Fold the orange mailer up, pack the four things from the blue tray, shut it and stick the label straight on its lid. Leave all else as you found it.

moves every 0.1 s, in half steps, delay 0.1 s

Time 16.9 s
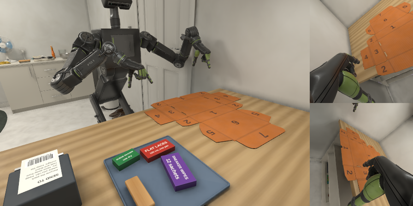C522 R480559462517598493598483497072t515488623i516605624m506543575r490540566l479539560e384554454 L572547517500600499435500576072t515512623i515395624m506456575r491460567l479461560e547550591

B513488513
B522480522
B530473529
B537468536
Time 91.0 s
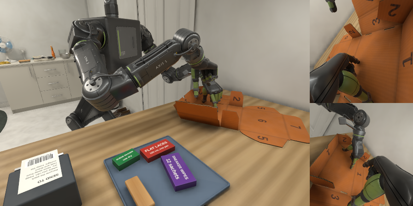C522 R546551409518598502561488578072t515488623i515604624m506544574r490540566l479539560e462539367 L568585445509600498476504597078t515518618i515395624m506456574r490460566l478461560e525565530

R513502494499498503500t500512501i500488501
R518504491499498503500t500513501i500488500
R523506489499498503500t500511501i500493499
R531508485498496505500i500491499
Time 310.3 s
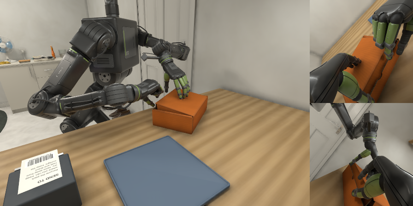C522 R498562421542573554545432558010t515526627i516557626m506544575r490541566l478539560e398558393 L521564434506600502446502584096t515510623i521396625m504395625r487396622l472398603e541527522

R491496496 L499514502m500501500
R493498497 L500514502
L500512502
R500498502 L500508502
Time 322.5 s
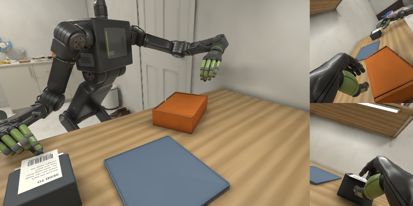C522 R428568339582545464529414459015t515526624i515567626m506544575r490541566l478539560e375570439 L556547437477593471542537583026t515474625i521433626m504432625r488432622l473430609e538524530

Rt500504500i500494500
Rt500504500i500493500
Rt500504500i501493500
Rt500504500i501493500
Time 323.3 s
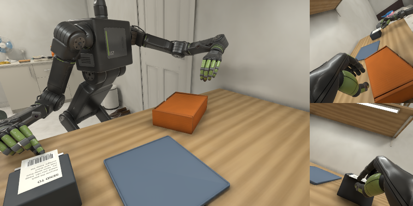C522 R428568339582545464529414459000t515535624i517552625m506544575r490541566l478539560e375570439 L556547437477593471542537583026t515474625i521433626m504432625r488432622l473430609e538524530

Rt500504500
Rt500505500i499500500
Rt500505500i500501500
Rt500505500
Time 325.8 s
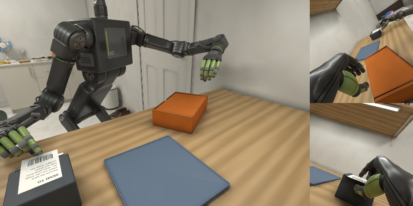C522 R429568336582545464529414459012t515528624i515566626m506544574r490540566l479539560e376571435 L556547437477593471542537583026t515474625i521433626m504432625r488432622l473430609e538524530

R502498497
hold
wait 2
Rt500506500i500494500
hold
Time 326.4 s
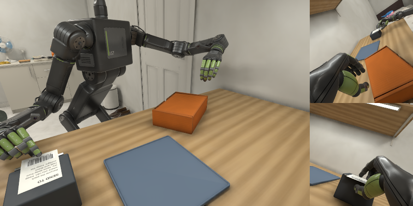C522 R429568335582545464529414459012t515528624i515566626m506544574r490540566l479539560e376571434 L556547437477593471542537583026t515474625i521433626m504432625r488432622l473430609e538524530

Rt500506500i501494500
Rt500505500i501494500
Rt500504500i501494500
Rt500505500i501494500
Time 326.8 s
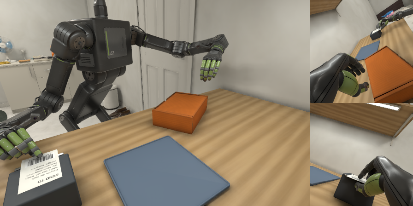C522 R429568335582545464529414459001t515535625i516558626m506544574r490540566l479539560e376571434 L556547437477593471542537583026t515474625i521433626m504432625r488432622l473430609e538524530

Rt500505500i501494500
Rt500505500
Rt500502499
Rt501506497i501493497m500500499r500500499l500500499
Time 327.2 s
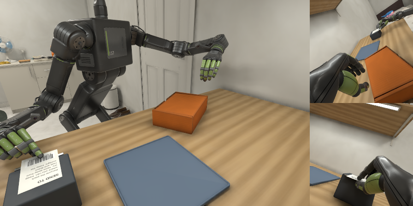C522 R429568335582545464529414459000t515538625i517554626m506544574r490540566l479539560e376571434 L556547437477593471542537583026t515474625i521433626m504432625r488432622l473430609e538524530

Rt501510496i501490496m500500497r500500497l500500497
Ri501491497
R499498502i501493497m500500497r500500497
R498494503m500500497r500500497l501501498
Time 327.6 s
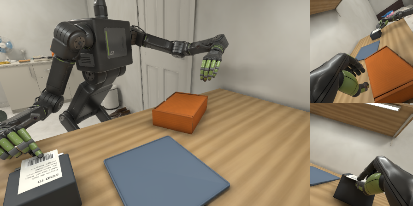C522 R429567335582544464529413459000t515538624i517552626m506544572r490540563l479539557e376571434 L556547437477593471542537583026t515474625i521433626m504432625r488432622l473430609e538524530

R495488506t501509497m500500497l501501498
R491480511499502502500m500500497r500500497l501501498
R487476517m500500497r500500497l500500498
R484472521
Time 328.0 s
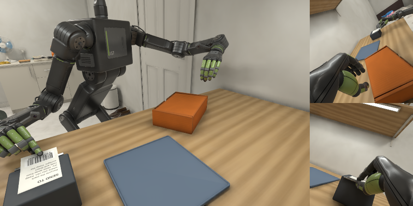C522 R429565336581545463529413459000t514539624i517549625m506544568r490540560l479540555e374570436 L556547437477593471542537583026t515474625i521433626m504432625r488432622l473430609e538524530

R487472517t502509497i500497498m500500497r500501497l500500498e480488513
R488472516
R491470516m500500497l500501498
R491464516
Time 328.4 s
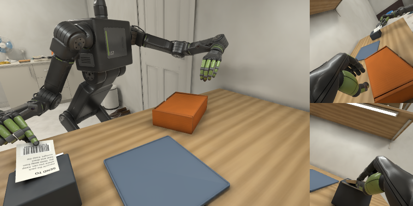C522 R425559340581545463529414459000t514538624i517549625m506544565r490541557l479540552e371568439 L556547437477593471542537583026t515474625i521433626m504432625r488432622l473430609e538524530

R488452519t503509497m500501498r499501499
R493442522
R503440525498498499500e473480512
R530452530498496499500r500502499
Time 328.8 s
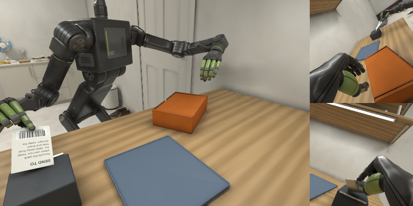C522 R424549344581545463529414459000t515538624i517549625m506545563r490542556l478541551e365564442 L556547437477593471542537583026t515474625i521433626m504432625r488432622l473430609e538524530

R564470534500492500500
R590486537500490500500
R598494537498490499500e506504492
R598498537498488499500
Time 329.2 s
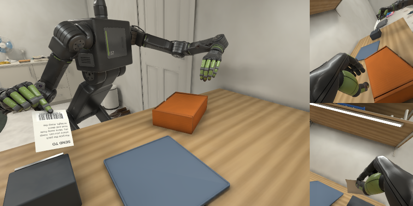C522 R439544352584545468532414461000t515538624i517549625m506545562r490543556l478541551e365563442 L556547437477593471542537583026t515474625i521433626m504432625r488432622l473430609e538524530

R598498537500488500500
R598496540500490500500
R596496546500490500500
R594498549498490499500e496496459
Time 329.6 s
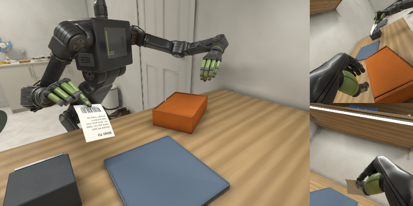C522 R461543361586545475535414464000t515538624i517549625m506545562r490543556l478541551e366564435 L556547437477593471542537583026t515474625i521433626m504432625r488432622l473430609e538524530

R591498552498490499500e491490446
R589498558500488500500e499492442
R583498563500488500500e537522475
R581500569500488500500
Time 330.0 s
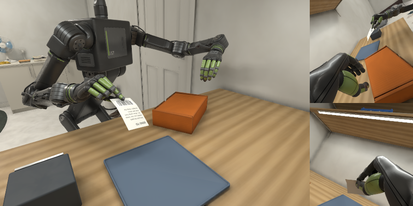C522 R480544373588545483538414467000t515538624i517549625m506545562r490543556l478541551e368565426 L556547437477593471542537583026t515474625i521433626m504432625r488432622l473430609e538524530

R579502571502488501500t504510497i500498499
R577500574500488500500e579544535
R572502578500488500500e560528521
R568502579500488500500e547518511
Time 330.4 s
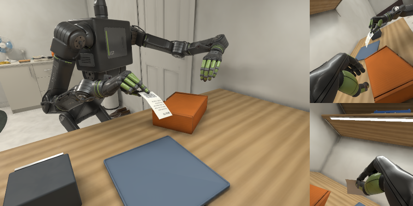C522 R498544389589544490540413470000t515539624i517549625m506545562r490543556l478541551e385575433 L556547437477593471542537583026t515474625i521433626m504432625r488432622l473430609e538524530

R565502580500490500500e544514508
R565502580500490500500e551514516
R565502580500488500500
R563502576500488500500
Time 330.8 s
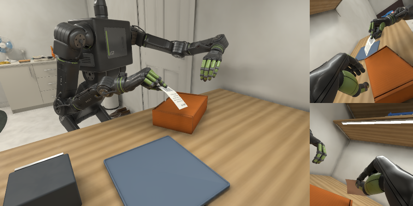C522 R512544407590544497542413474000t515539624i517549625m506545562r490543556l478541551e397578438 L556547437477593471542537583026t515474625i521433626m504432625r488432622l473430609e538524530

R558502569500490500500
R543500556500492500500
R528500536
R514500518500498500500
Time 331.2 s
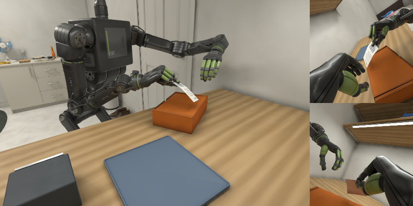C522 R524545422589544503544413477000t515539624i517549625m506545562r490543556l478541551e406579445 L556547438477593471542537583026t515474625i521433626m504432625r488432622l473430609e538524530

R502498507
hold
hold
hold
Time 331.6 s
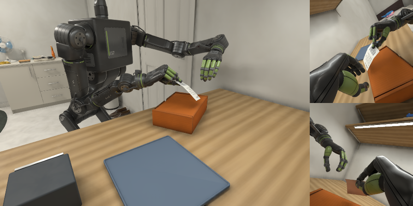C522 R525545423589545504544413477000t515539624i517549625m506545562r490543556l478541551e407579446 L556547438477593471542537583026t515474625i521433626m504432625r488432622l473430609e538524530

hold
hold
R497500498
R495500496
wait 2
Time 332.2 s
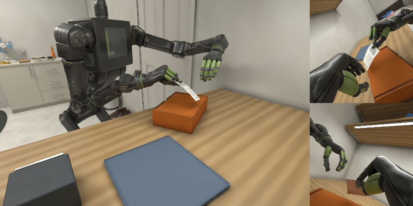C522 R525545423589545504544413477000t515539624i517549625m506545562r490543556l478541551e406579445 L556547438477593471542537583026t515474625i521433626m504432625r488432622l473430609e538524530

hold
R498514506
R497530510500498500500
R490534513
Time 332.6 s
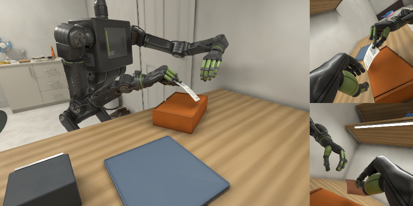C522 R525548423589545504544413477000t515539624i517549625m506545562r490543556l478541551e404579444 L556547438477593471542537583026t515474625i521433626m504432625r488432622l473430609e538524530

R483532512 L497498498
R480530513 L489504489
R479530511 L480512477
R480532510 L470520464500502500500
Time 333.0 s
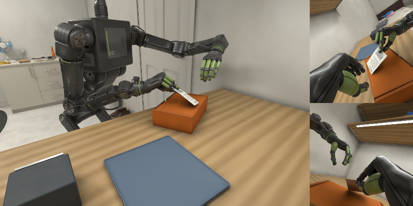C522 R522555426589545504544413477000t515539624i517549625m506545562r490543556l478541551e396578442 L555548436477593471542537583026t515474625i521433626m504432625r488432622l473430609e538525529

R483534509 L464524455
R485534506 L469520461
R488532506 L476514472498500499500
R494518505 L488506486
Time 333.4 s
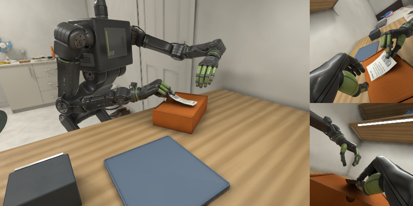C522 R518563428589545504544414477000t515539624i517549625m506545562r490543556l478541551e390577439 L548553427477593471543537583026t515474625i521433626m504432625r488432622l473430609e536528524

hold
L499498502
hold
hold
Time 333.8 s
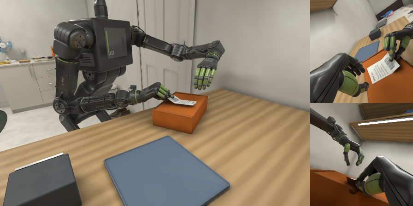C522 R518565428589545504545414477000t515539624i517549625m506545562r490543556l478541551e390577439 L547553426477593470543537582026t515474625i521433626m504432625r488432622l473430609e536528523

hold
hold
L496498502
hold
R499496502
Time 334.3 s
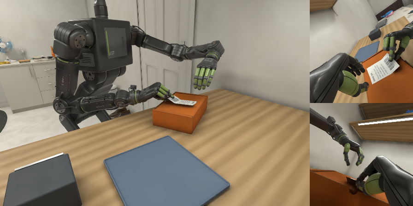C522 R518565428589545504545414477000t515539624i517549625m506545562r490543556l478541551e390577439 L547553426477593470543537582026t515474625i521433626m504432625r488432622l473430609e536528523

hold
hold
L485500486
L469504471
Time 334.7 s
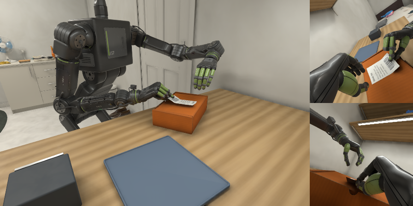C522 R518564428589545504545414477000t515539624i517549625m506545562r490543556l478541551e390577439 L546554425477593470543537582026t515474625i521433626m504432625r488432622l473430609e536529523

L452510458500502500500e493506477
L443514449e489508471
L453520456e488512473
L466528472e489516481
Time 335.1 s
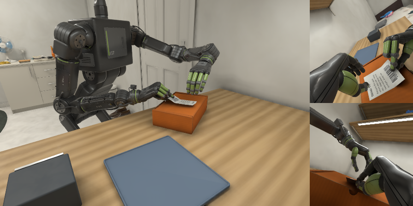C522 R518564428589545504545414477000t515539624i517549625m506545562r490543556l478541551e390576439 L536557415476593471544537582026t515474625i521433626m504432625r488432622l473430609e534530517

L481532485497500500500e490518490
L492534497
R499498502 L499520502
hold
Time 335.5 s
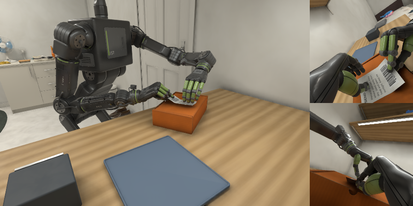C522 R518564428589545504545414477000t515539624i517549625m506545562r490543556l478541551e390577439 L534564413476592470543538582026t515473624i521433626m504432625r488432622l473430609e532534516

L499498502
hold
hold
L499502502
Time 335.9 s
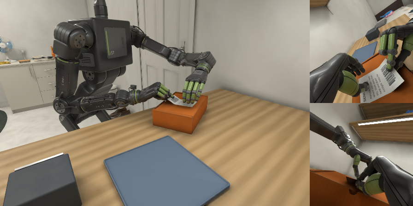C522 R518564428589545504545414477000t515539624i517549625m506545562r490543556l478541551e390577439 L534564413476592470543538582026t515473624i521433626m504432625r488432622l473430609e532534516

L499508502
L499510502
L497512500t499502500
hold
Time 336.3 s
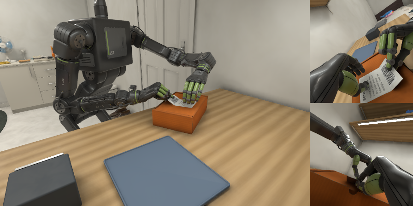C522 R518564428589545504545414477000t515539624i517550625m506545562r490543556l478541551e390577439 L534565413476592470543538582024t516471624i521433626m504432625r488432622l473430609e532534515

Lt498504501
hold
Lt498505501
Lt497505501
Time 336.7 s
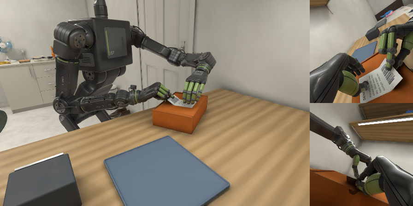C522 R518564428589545504545414477000t515539624i517550625m506545562r490543556l478541551e390577439 L534565413476592470543538582024t516472624i521433626m504432625r488432622l473430609e532534515

Lt497506501
Rt502508498i500498499
R502492501t501503499i500499500 Lt497506501
R503488500t500499500i500501500 L497512500t497507501
R504486498t500497500i499503501
R504486498t501499500i500502501
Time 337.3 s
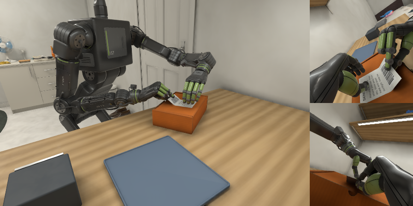C522 R518563428589545504545414477000t514537624i517550625m506545562r490543556l478541551e391577440 L534565413476592470543538582025t516472624i521433626m504432625r488432622l473430609e531534515

R504488498t501498499i499505501 Lt497508502
R503490500t501491499i498511501m500499503r500499502l500499502 Lt496508502
R500492500t501482499i498519500m500499507r500496504l501497503
Rt502482499m500499505r500499505l500498505 Lt496509501
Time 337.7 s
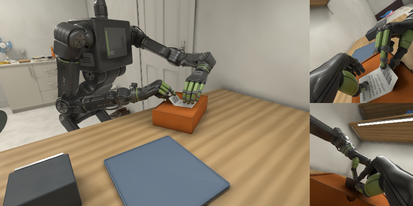C522 R519561427589545504544414477007t514529624i516557626m506544564r490543557l478541552e393577440 L534564413476592470543538582025t516472624i521433626m504432625r488432622l473430609e532534515

Rt502485499m500498505r500499503l500499503
Rt503492499i500503500m500499504r500501504l500500502
Rt502493500i500501500m500499504l501500502 Lt496510501
R492502504t502494500r500501503
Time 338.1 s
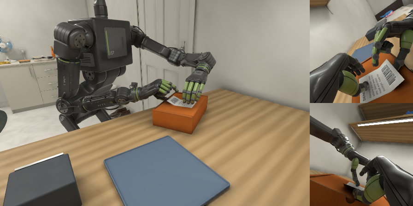C522 R520561427590544504544413477026t515516623i515571626m506542571r490541562l478539556e393577440 L534565413476592470543538582025t516472624i521433626m504432625r488432622l473430609e531534515

R488500506t501499500i500496499m500501503r500499503l501500503
R500500500500500500500t501507500i501492498m500501501r500499502l500500501 Lt495510501
Rt501512499i501488497m500501498r500499498l500501498
Rt501513499i501489497m500500497r500500497l501500497 Lt495511501
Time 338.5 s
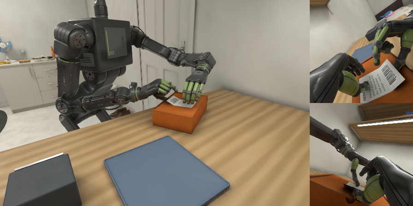C522 R519560427590544504544413477021t515518623i516566625m506543573r490541565l479539559e393577440 L534564413476592470543538582025t515473624i521433626m504432625r488432622l473430609e531534515

Rt501510499m500500497r500500497l501501497
R500500500t501507499i501495499m500500497r500500497l501501498
Rt501506499i501496500m500500497l500501498
Rt500488502i499519503m500500502r500500502l500500502
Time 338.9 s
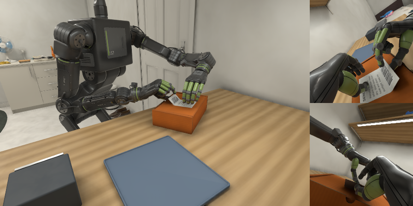C522 R519561427590544504544413477006t515529623i517556622m507543569r490541561l479540555e393577440 L533564413476592470543538582026t515473624i521433626m504432625r488432622l473430609e531534515

R499500502502498501500t500484502i498522503 Lt495511502
Rt500481502i498519502
Rt500485501m500501504r500500502l500500502
R503502500t501491500r500500502 Lt496511501
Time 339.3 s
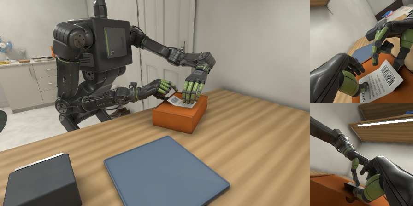C522 R519561427590544505544413477029t515516624i515576625m507543571r490541563l479540557e392577440 L533564413476592470543538582026t514473625i521433626m504432625r488432622l473430609e531534515

Rr500500502l500500502
Rt501493500
R499504502
R498504503t501494500l500499501
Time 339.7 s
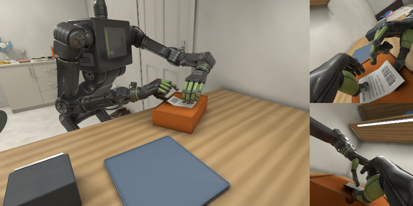C522 R519560427590544505544413477031t515515624i515577625m507544574r490541566l479540559e392577440 L533564413476592470543538582026t514473625i521433626m504432625r488432622l473430609e531534515

R498504503 Lt497512501
R496504505
R495502504t501495500
R495502504
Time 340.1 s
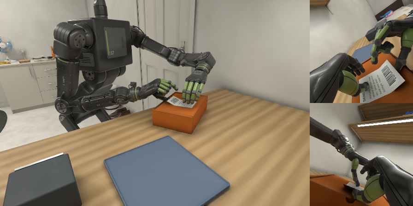C522 R518560428589544505544413477031t515515624i515577625m507544574r490541566l478539560e391577440 L533564413476592470543538582026t515473625i521433626m504432625r488432622l473430609e531534515

R495502504 Lt496512500
R496502505t500496500
hold
Rt500497500
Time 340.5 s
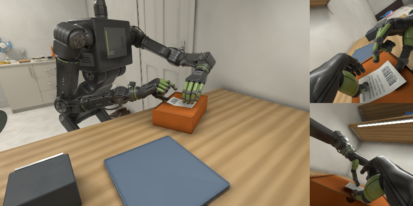C522 R517560428589544505544413477032t515514624i515577625m507544574r490541566l478539560e391577441 L533564413476592470543538582026t515474624i521433626m504432625r488432622l473430609e531534515

Rt500498500
hold
R496500502t500504500i500496500 Lt497511502
R484494508t500505500
R472488507498502499500i500496500
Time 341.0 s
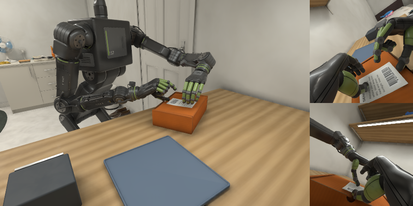C522 R516560429589545505545414477028t515517624i515574625m507544574r490541566l478539560e389576441 L533564413476592470543538582026t515474624i521433626m504432625r488432622l473430609e531534515

R466484482t499501500i500499500 Lt497511502
R466486449t500506499i501493499m500500499l501500499
R476490423t499500500i500499500m499500500
R488494410t500506499i500494499m500500499
